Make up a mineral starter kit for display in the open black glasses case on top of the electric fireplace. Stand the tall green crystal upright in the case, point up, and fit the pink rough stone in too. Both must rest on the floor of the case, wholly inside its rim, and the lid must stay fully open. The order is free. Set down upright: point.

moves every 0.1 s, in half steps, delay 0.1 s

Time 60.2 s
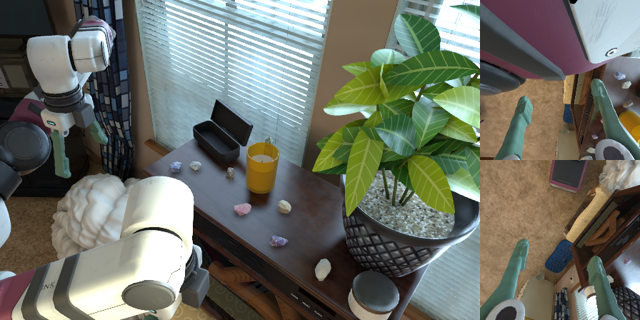C541 R482627312500600500537500593100e427591298 L424627398500600500537500593100e420588455

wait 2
L506498499498494498500
L517498496497484495500
L528496494493476492500
L538494494492466492500
L549494492488456489500
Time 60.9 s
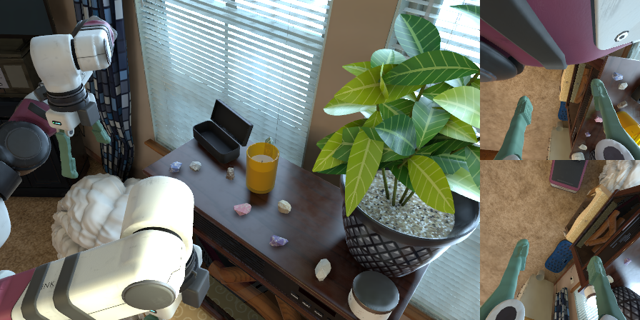C541 R482627313500600500537500593100e427590298 L428626397503600498527501596100e422589455

L559492491486446489500
L570490491482436488500
L575490492480428489500
L582490491475422492500e530530494
L585490494471414494500e539538492
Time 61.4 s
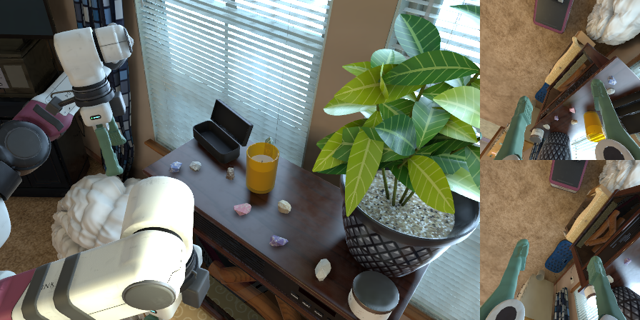C541 R483627312500600500537500593100e427591298 L445624395516598488474516595100e428595455

L591490498468408495500e537538490
L594494502467402499500e535538489
L595498505465400502500e534536485
L592502508464400506500e532538485
L588506511463398508500e531538482
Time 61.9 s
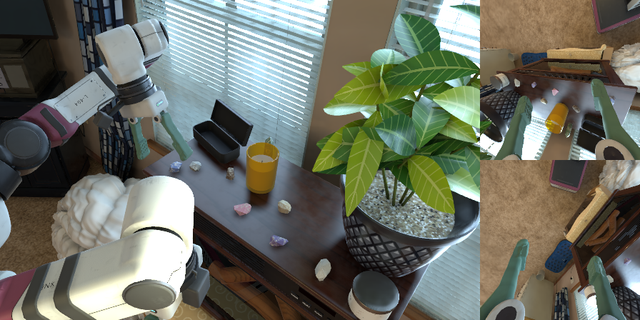C541 R483627313500600500537500593100e427591298 L469622395531593480413536533100e438605452

L583512514463400510500
L579518515465402511500
L572524516469406512500
L562528516470412514500
L554530516473420512500
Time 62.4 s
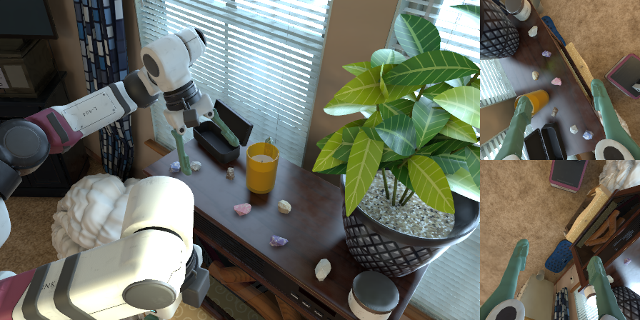C541 R483627313500600500537500593100e427591298 L492627399538591483423521439100e446615446

L546530514477428511500
L538530513481436512500
L530528511485444511500
L523524507488454508500
L515518505491466504500
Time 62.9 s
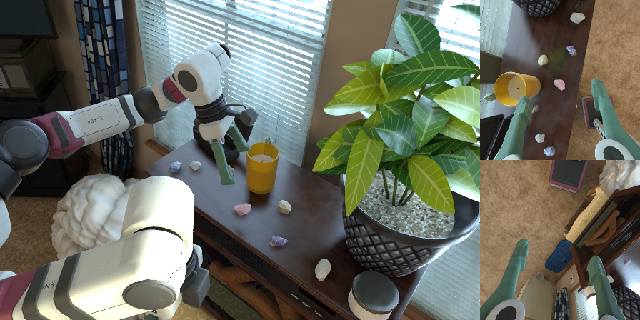C541 R483627313500600500537500593100e427591298 L504636403536593489481495402100e452623440

L509512504495478503500
L503504503498490502500
L500500500
hold
hold
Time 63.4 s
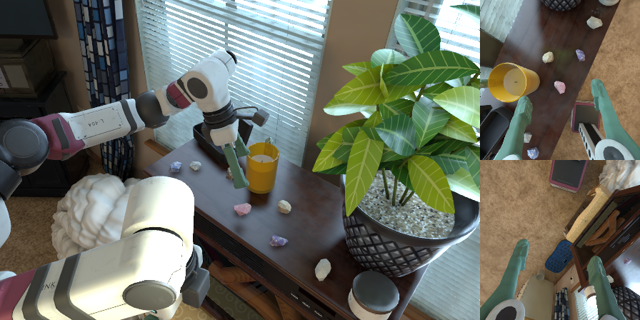C541 R483627312500600500537500593100e427591298 L506638404535593490495491401100e452624440

L498528491504492501460
L498560483505484503460
L498574479505478503460
L500574484505476503500
L505558503505480505460
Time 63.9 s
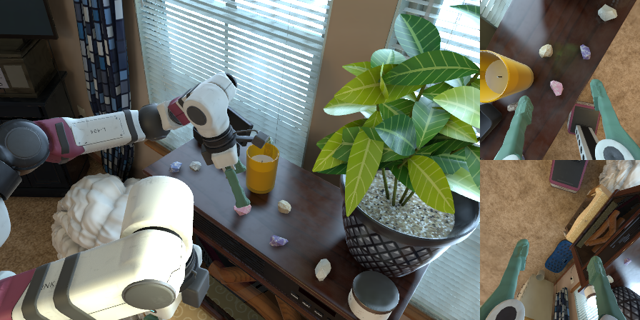C541 R483627312500600500537500593100e427591298 L506651400534594498508495400095e453631437

L511538525505486505460
L509520523503492503500
hold
hold
hold
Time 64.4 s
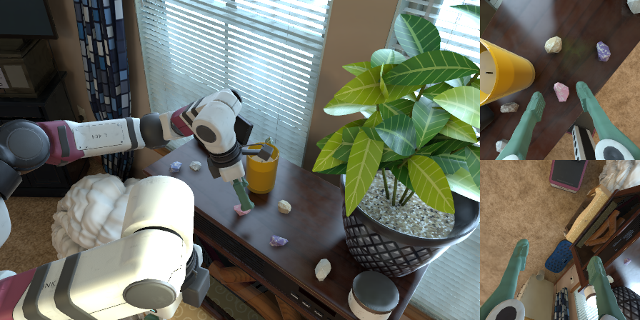C541 R483627313500600500537500593100e427591298 L508658404531595504518498402052e453637435

hold
hold
hold
L502520502503500495494
L504542501504498491500
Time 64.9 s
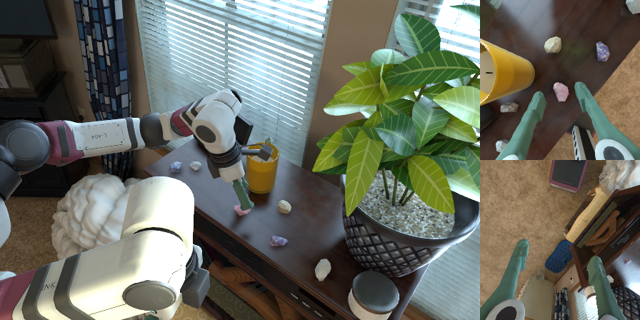C541 R483627312500600500537500593100e427591298 L508659403532595504518499402051e453636435

L504544499503498495500
L502536498
L502528500
L500522500
hold
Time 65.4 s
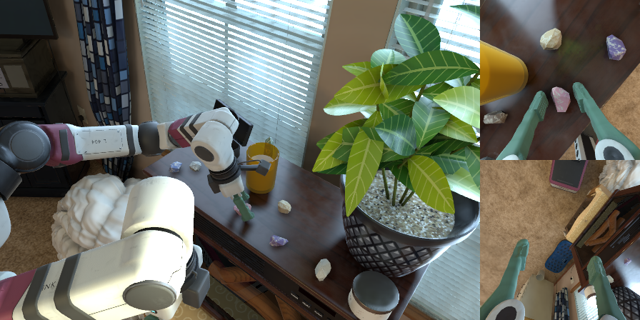C541 R483627312500600500537500593100e427591298 L509669403535593507518500402045e450643436

L500504500
hold
L500504500500500500490
L500504500500500502490
L500504500500500502490
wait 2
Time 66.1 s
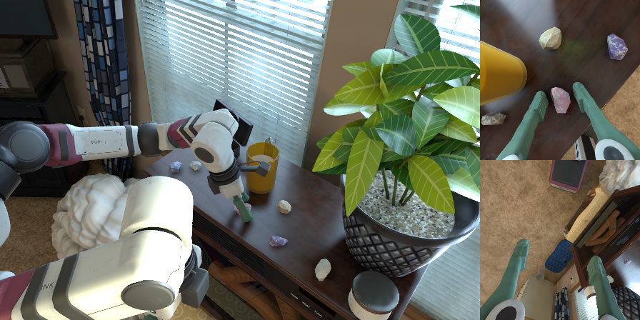C541 R482627312500600500537500593100e427591298 L509669403535593507518500402045e449643436

hold
L500504500500500500490
L500504502500500500465
hold
hold
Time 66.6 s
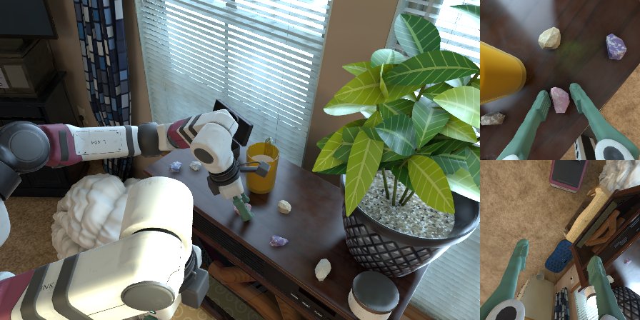C541 R482627312500600500537500593100e427591298 L509669403536593507518500402035e449644436

hold
hold
hold
hold
hold
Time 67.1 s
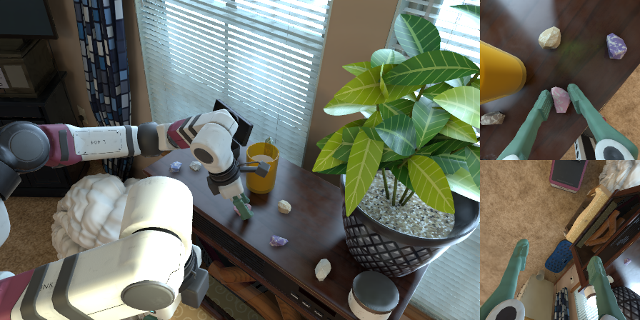C541 R482627312500600500537500593100e427591298 L509669403535593507518500402028e449644436

hold
hold
hold
L502482502
L499460506500500502500
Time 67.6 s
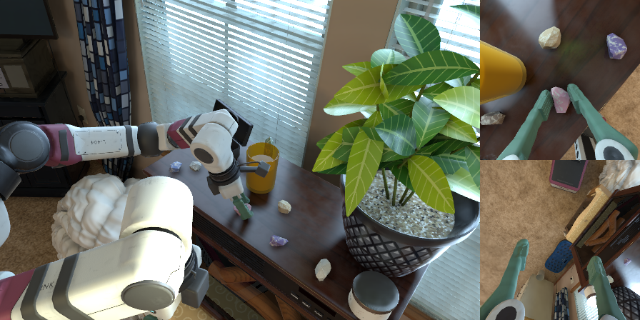C541 R482627312500600500537500593100e427591298 L509668403535593507518500402027e450643436

L487444513499496504500
L471440528496492507500
L454450551495488513500
L445466572494486517500
L450482587494484519500
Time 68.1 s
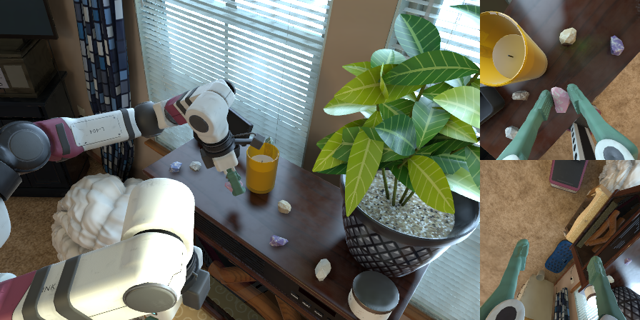C541 R483627312500600500537500593100e427591298 L502656412528596506525499403027e448633442

L458492595494484519500
L468498597494484519500
L476500597494482519500
L485502595494484517500
L492506590497486516500
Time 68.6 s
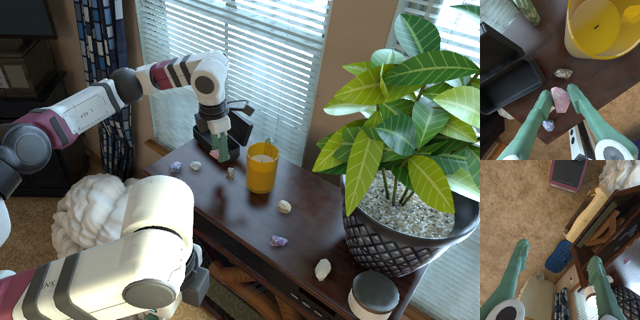C541 R482627313500600500537500593100e427591298 L493654438510600502540498408027e435618456

L501508580499488512500
L506508567500492508500
L509508551501496506500
L510506537501498504500
L506504520502498502500
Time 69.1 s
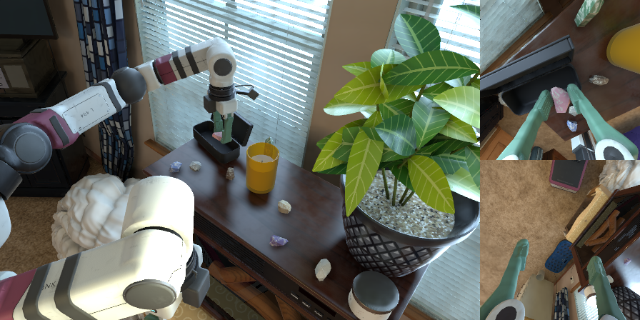C541 R483627313500600500537500593100e427591298 L494656457501600499548499412027e436617455

hold
hold
hold
L500518500
L500536500500502500500
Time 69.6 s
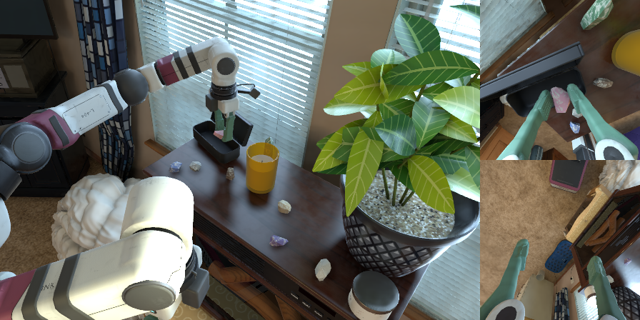C541 R482627312500600500537500593100e427591298 L494656459500600500548500412027e437617454

L502540500
L502534500
L500526500
L498520500
L500516500
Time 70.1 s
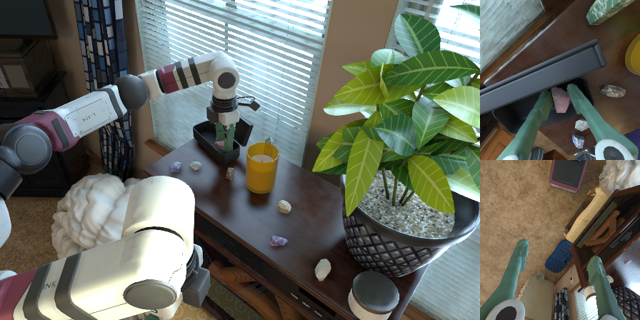C541 R483627313500600500537500593100e427591298 L494666459500600500547500412027e436622454

L500512500500500500511
L500506500
hold
hold
hold
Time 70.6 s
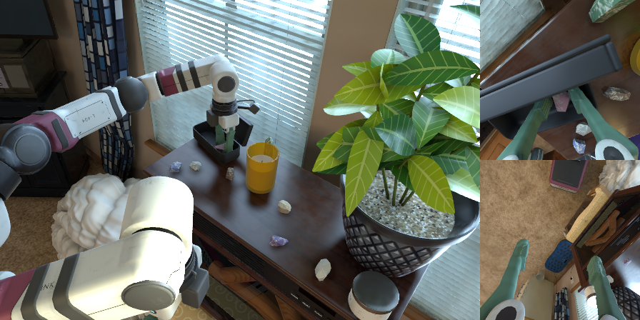C541 R482627312500600500537500593100e427591298 L494668459500600500548500412032e436623454

hold
hold
hold
hold
L500476500
L500452500
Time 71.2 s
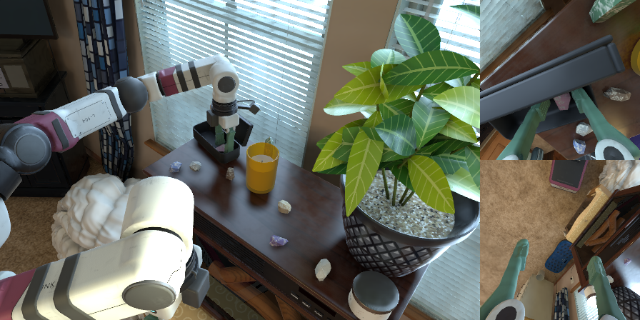C541 R482627312500600500537500593100e427591298 L494668459500600500548500412038e436623454

L502436500501506494500
L504432499501514488518
L509434498502522480500
L511442498503526476500
L513450499501528476500
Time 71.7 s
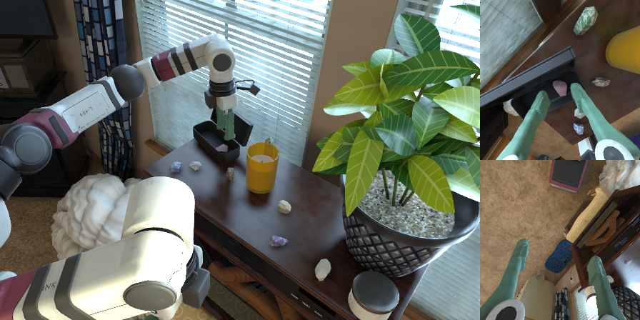C541 R483627312500600500537500593100e427591298 L496652459509600501539497408038e434614456

L517454498501530478500
L524456495500530480500
L532462493500530480500
L539474492501530476500
L543490493502528474500
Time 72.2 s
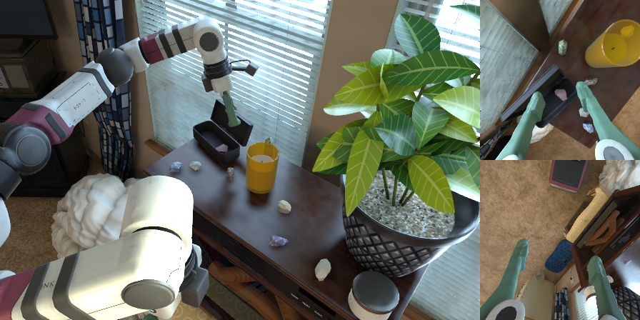C541 R482627313500600500537500593100e427591298 L501639458529596497510493401056e429606457

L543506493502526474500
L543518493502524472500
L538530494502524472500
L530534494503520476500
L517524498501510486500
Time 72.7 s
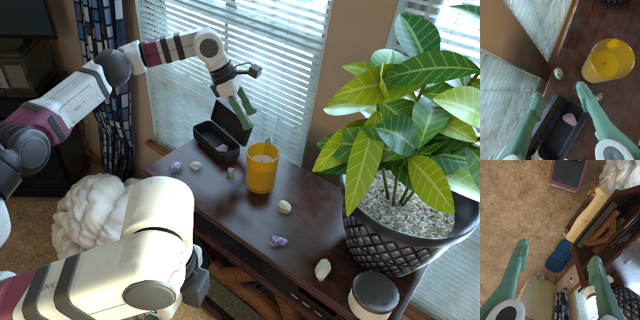C541 R483627312500600500537500593100e427591298 L512642456550586489484496401056e427608459

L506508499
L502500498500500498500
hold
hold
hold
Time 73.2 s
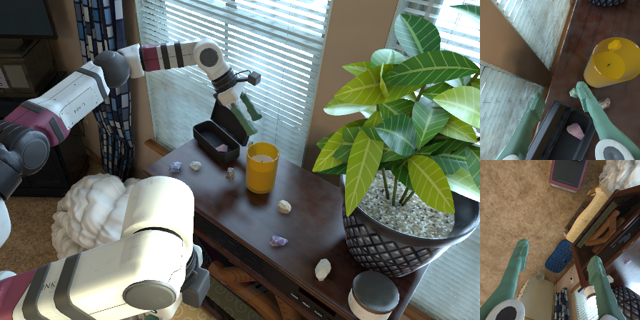C541 R483627312500600500537500593100e427591298 L515645455555582487479498402056e426609460

L497500495505510507500
L496498489511520517500
L499500485514522521500
L501502486516524522500
L499500487516526522500
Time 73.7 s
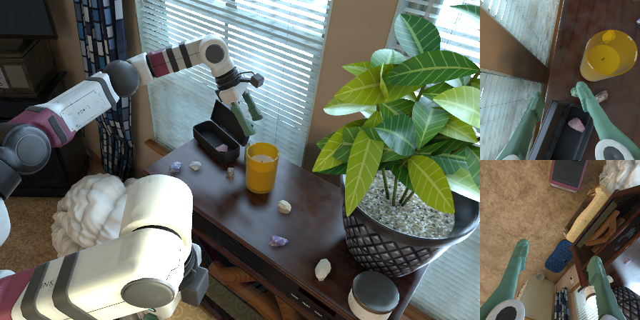C541 R482627313500600500537500593100e427591298 L514645454545588486468502405056e433615456

L497498487515524524500
L494498489517524524500
L496498491518524522500
L498498491516524522500
L498498489516524522500
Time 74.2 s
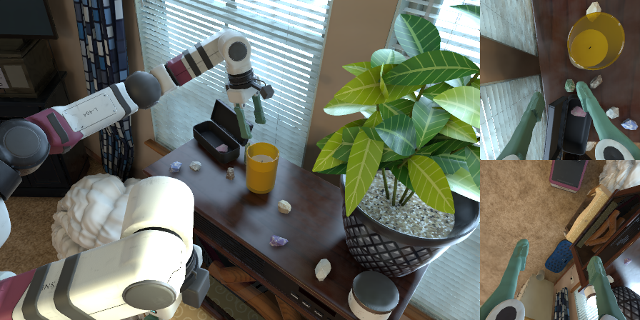C541 R483627312500600500537500593100e427591298 L514645451523597492445506417056e447614445

L498498489516526522500
L498498489516526522500
L496496489516524522500
L496496489516522520500
L497496493512514513500
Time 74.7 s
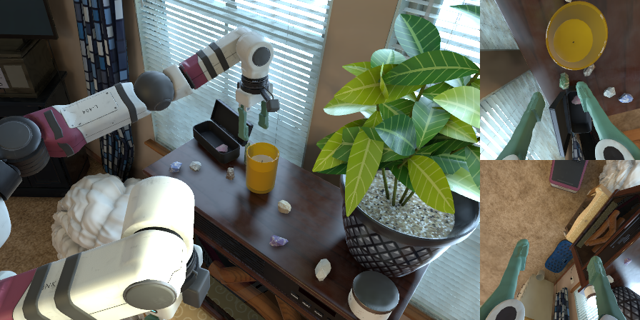C541 R483627313500600500537500593100e427591298 L513644447499600504424502435056e458605431

L498498498
hold
hold
hold
hold
